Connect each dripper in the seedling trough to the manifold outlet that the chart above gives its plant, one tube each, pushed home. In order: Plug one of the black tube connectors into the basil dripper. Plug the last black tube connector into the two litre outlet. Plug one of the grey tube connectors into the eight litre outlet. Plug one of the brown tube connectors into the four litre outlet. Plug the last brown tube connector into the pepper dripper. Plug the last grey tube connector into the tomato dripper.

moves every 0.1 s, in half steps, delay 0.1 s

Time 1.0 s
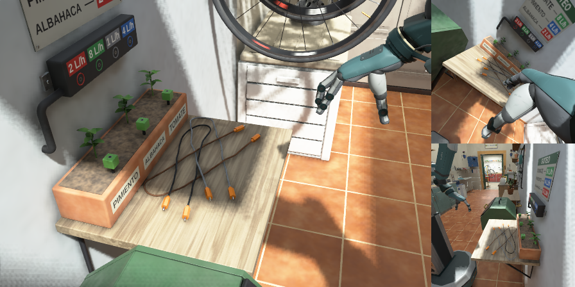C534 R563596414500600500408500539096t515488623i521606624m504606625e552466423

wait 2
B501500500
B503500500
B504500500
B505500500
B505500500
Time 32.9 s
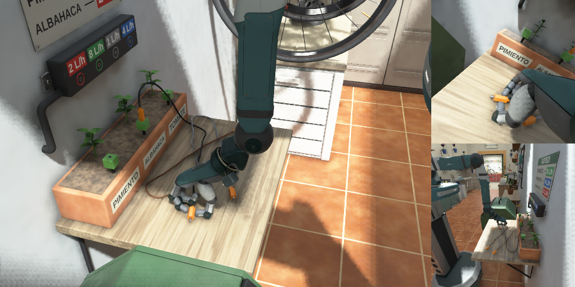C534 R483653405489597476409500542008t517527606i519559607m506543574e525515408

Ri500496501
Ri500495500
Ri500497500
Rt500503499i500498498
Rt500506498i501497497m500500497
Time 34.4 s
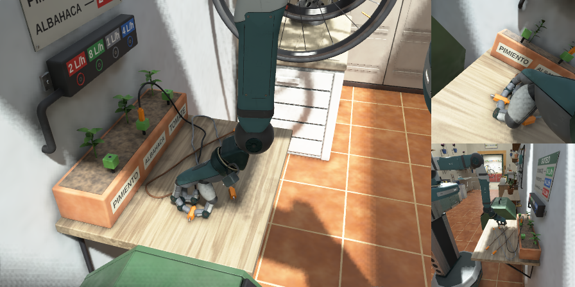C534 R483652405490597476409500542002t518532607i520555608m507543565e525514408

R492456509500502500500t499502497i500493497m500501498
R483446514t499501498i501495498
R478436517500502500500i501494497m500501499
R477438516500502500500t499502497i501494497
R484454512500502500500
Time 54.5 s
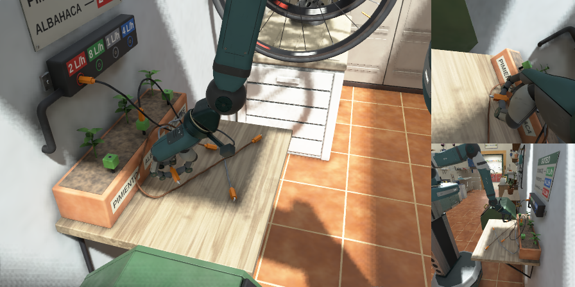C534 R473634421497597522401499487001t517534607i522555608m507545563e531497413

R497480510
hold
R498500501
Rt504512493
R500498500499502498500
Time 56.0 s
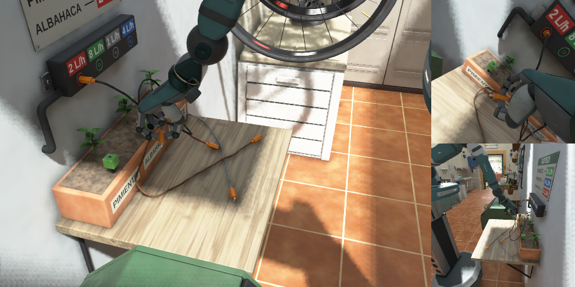C534 R468615427505600492405507531001t518534607i523555608m507545563e538484416

R491464515482532496500t504512494i499488493
R490464513482532496500
R491464512482532496500t501513493
R493466513482532496500
R491466515483534498500
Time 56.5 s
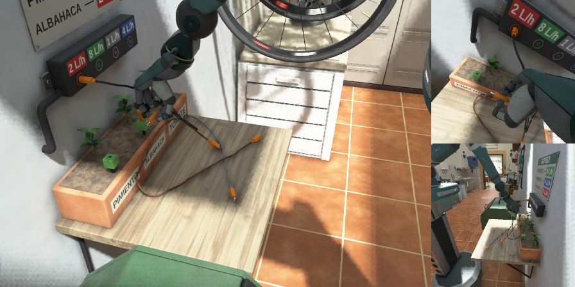C534 R466606429503596473419518556001t519534607i519555608m507545563e541479417

R493468513483534498500
R493470513484532495500
R493472513484532495500
R493478513485534497500
R494480512485534497500
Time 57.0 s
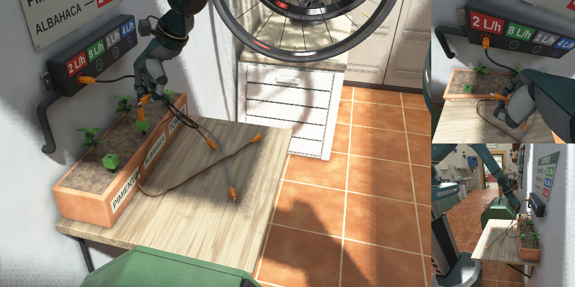C534 R463597432494591458441531575001t518534607i519555608m507545563e543477418

R491482512485534497500
R491486512485534497500
R493488513485534497500
R494490512488534497500
R494492512488534497500
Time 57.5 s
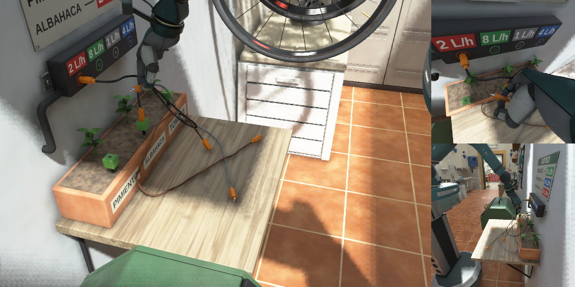C534 R461593435482584449468544584001t518534607i519555608m507545563e544476419

R493492511486534495500
R493492511486534495500
R493492511486536495500
R493492511488536494500
R493490511489534496500
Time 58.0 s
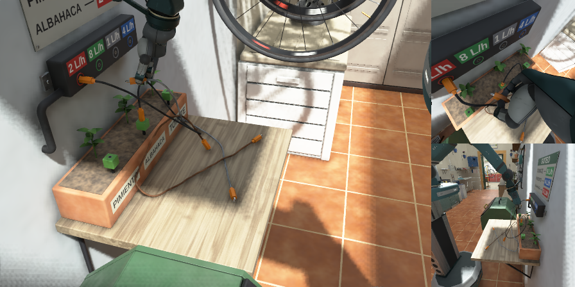C534 R458591438468579448499555583001t518534607i519555608m507545563e543478420

R493490511489534496500
R492490509489536496500
R493492508491536495500
R492492509491532495500
R479492512494526495500
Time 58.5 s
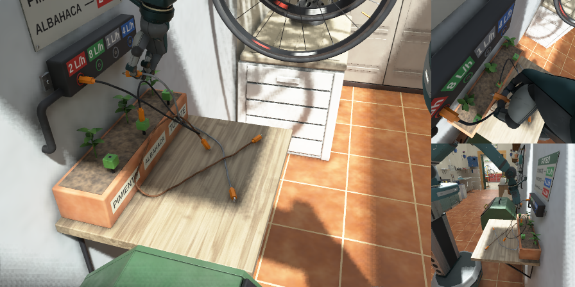C534 R456588440454575453528562573001t518534607i519555608m507545563e542479421

R465494514495518496500
R461498515499510498500
R463500514
R478500507
hold
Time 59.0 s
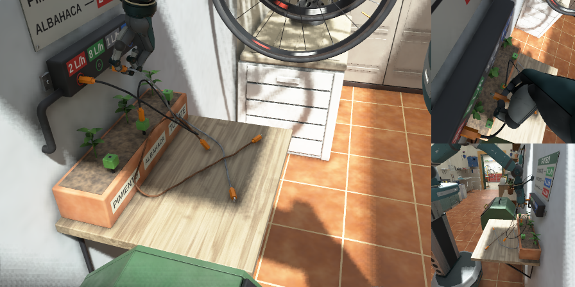C534 R447587444450575456537564567001t518534607i519555608m507545563e538486422

hold
hold
R500500500500500500500
hold
hold
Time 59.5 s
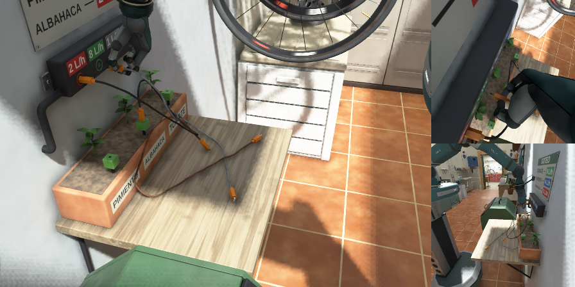C534 R446587444450575456537564567001t518534607i519555608m507545563e538486422

hold
hold
hold
hold
R493494501
R487490500
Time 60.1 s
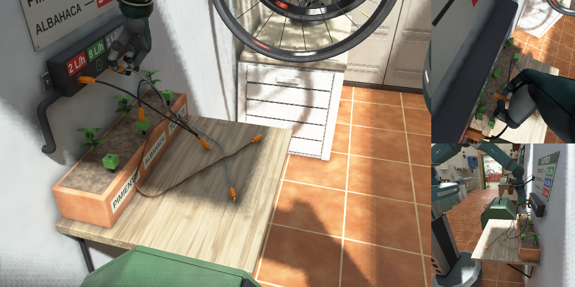C534 R446587444450575456537564567001t518534607i519555608m507545563e538487422

R484490499
R487492500
R490496500
R491498502
hold
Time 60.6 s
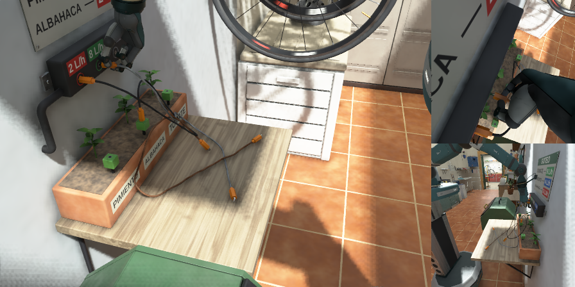C534 R443585444450575456537564567001t518534607i519555608m507545563e537489422

hold
hold
hold
hold
R496502501t502517490i503484490
R491504502t503518489i504483489
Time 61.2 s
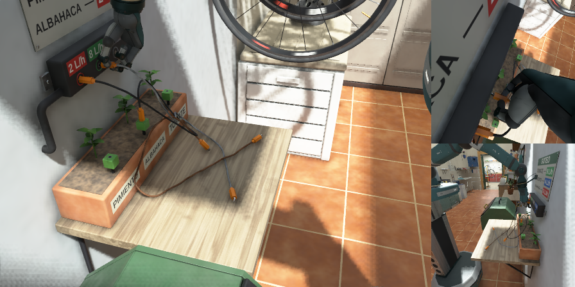C534 R442585444450575456537564567001t517534607i519555608m507545563e536489422

R488502501
R487500503500498500500
R485498504
R482498504
R480498503
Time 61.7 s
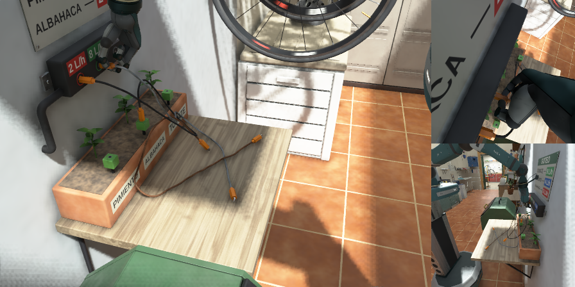C534 R441586444451575456537564567000t516535606i519555608m507545563e535492422

R480498503
R484498502
hold
hold
R491496502
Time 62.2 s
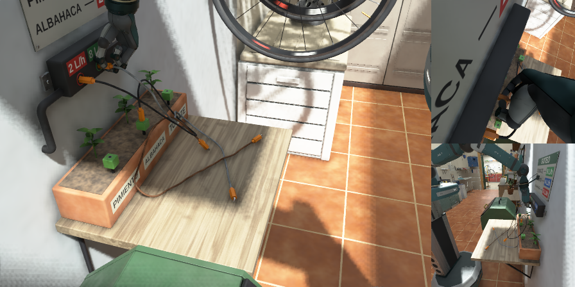C534 R440586444451575456537564567000t516535605i519556608m507545563e535493422

R498498501
R501498502
R504498499
hold
R503500500
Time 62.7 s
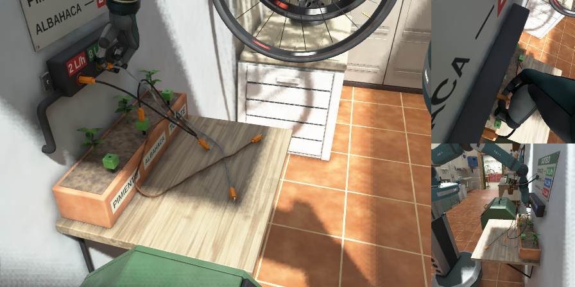C534 R440586444451575456537564568000t517535606i519555608m507545563e535491422

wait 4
R503500500
hold
hold
Rt502509496i502490495
Rt500501500i500499500
Rt500498500i500502500
R503500500t500496501i499504500
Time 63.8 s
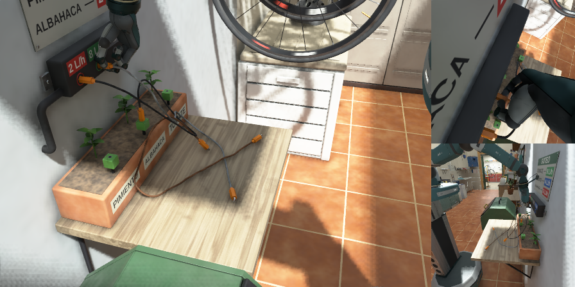C534 R440586444451575456536564568002t517534607i519556609m507545563e535491422

Rt499490499i499512499m500499503
Rt499489500i498514498m500499507
Rt500493500i499509499m500499508
Rt500499500i499502500m499499507
R508490504500502500500t500502500m499500505
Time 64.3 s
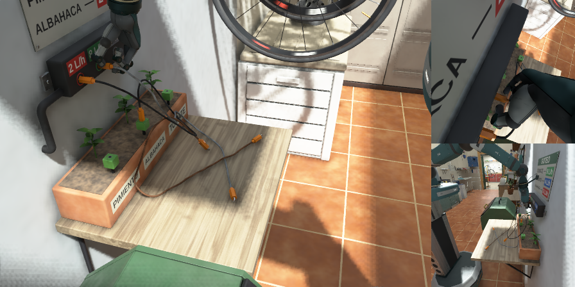C534 R441586444451575456537564568019t517523607i517570607m507544570e536491422

R527474512500504500500i500499500
R547462512501500502500
R565460502504494505500m500500501
R578476500506488508500
R588502505511480511500
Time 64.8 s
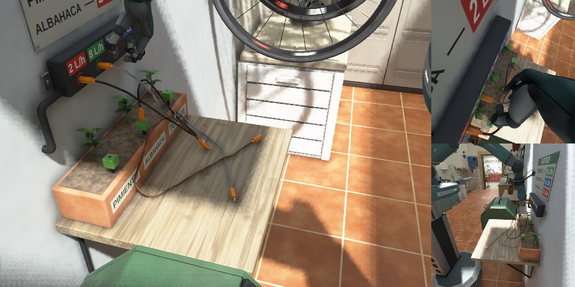C534 R452578446449574456534564569016t517525607i517569608m506543574e546475422

R584532516517474515500
R573556529519472515500
R564570536521472514500
R562574538524474514500
R562570538525476513500
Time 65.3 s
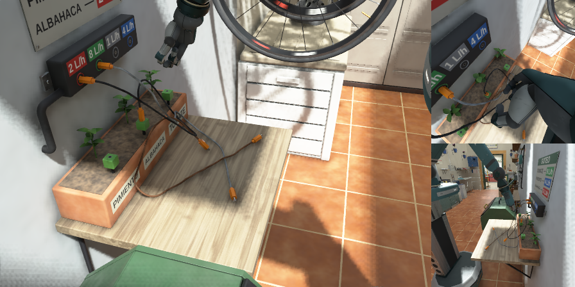C534 R472591452450575457507553584016t517525607i517569608m506543574e552470426

R564570536527476512500
R561576536529478511500
R555584535529480508500
R549594530526484508500
R541600524522488506500
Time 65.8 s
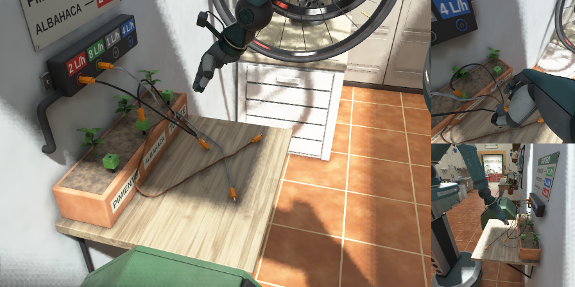C534 R488612461451580466483529594016t517525607i517569608m506543574e547483437

R533602520518490504500
R525602516514494502500
R520590512510496503500
R515568509507498502500
R509540505506498501500
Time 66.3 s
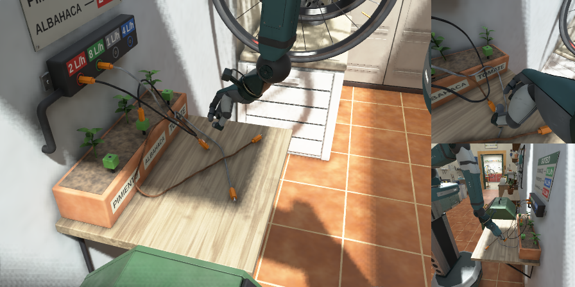C534 R495638465451583474475516596016t517525607i517569608m506543574e541506446

R505516504
hold
hold
hold
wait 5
R497500500
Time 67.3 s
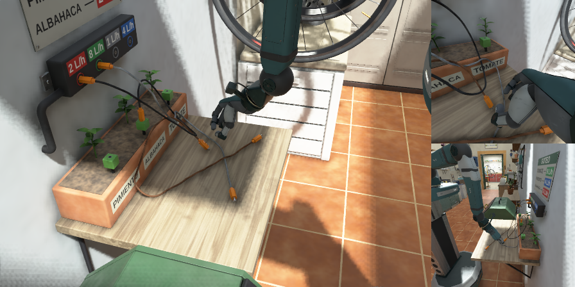C534 R496642466451583475475514596016t517525607i517569608m506543574e541508446

hold
hold
hold
R484508495498498497500
R465518491494496495500
R463522488496496495500
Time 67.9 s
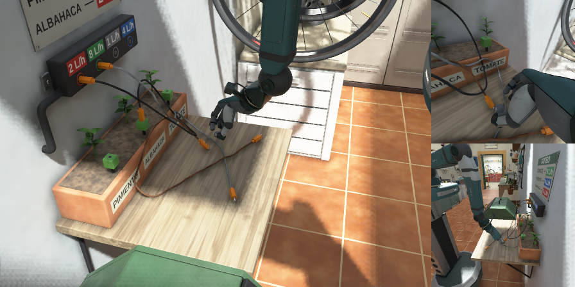C534 R493643465452584473474516595016t517525607i517569608m506543574e539510445

R471522489498496497500
R479522493499496498500
R487520493
R494512495
hold
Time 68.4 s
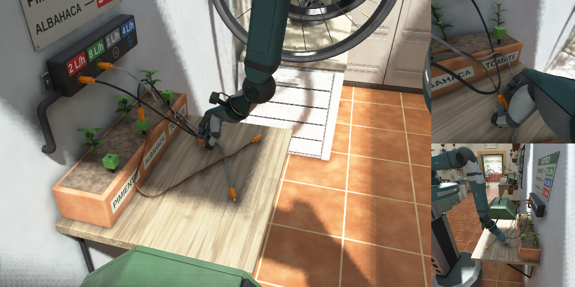C534 R487649463455584470471519594016t517525607i517569608m506543574e537515443

R500500500
hold
Rt501505500i501495500
hold
Ri501495500
Ri500495500
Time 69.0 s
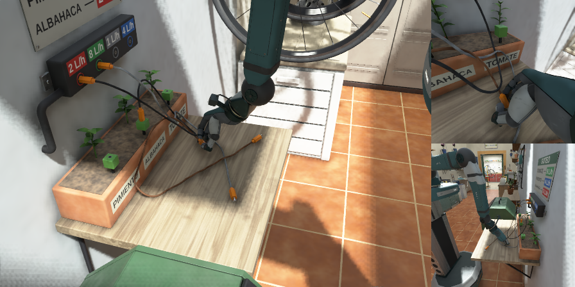C534 R487649463455584470471519594010t517529607i518565608m506543574e537515443

Rt500501500i500495500
Rt500502500i500495500
Rt500503500i501495500
Rt500504500i501495500
Rt500504500i501495500
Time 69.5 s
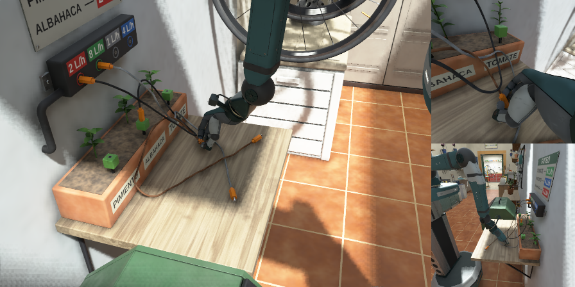C534 R487649463455584470471519594004t518532607i518559608m506543574e537515443

Rt500500499i500499499
Rt500503497i500497497m500500498
Rt501506496i501495496m500500497
hold
Rt501506497i501493497m500500497
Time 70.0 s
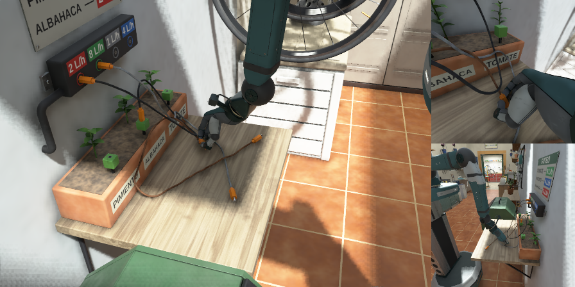C534 R487649463455584470471519594001t518534606i519557607m506543572e537515443

Rm500500497
Rm500500497
Rm500500497
R500498500t501507496i502492496m500500497
R500486500t501510495i502490495m500500497
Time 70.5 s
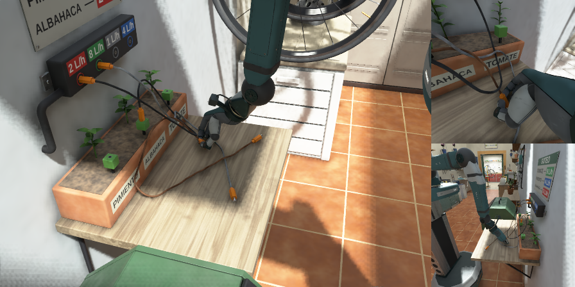C534 R487649463455584470471519594001t518534606i519557607m506543567e537515443

R498474501m500500497
R495462504t501511495i502489494
R492452506m500501498
R491442507i500489494
R487436510i495491495m500501499
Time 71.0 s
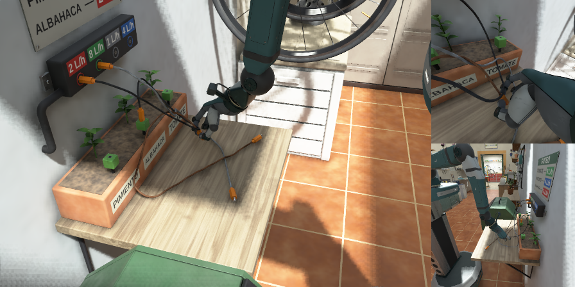C534 R486639464455584470471518594000t517535606i526554607m506544564e539505442

R489446509
R492462506
R494480502i502489494
hold
hold
